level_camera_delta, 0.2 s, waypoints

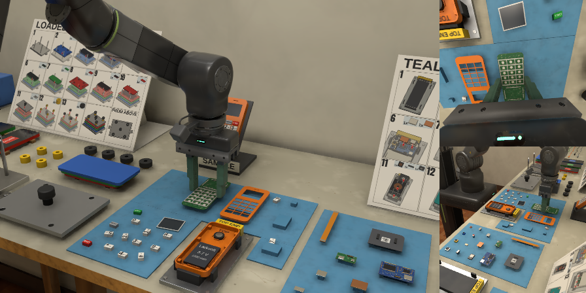R -20 432 791, 0 100 0, -90 0 44, 49. Camera 454, 0 40 92, 100 -1 0

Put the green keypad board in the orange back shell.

R501498500500500500493
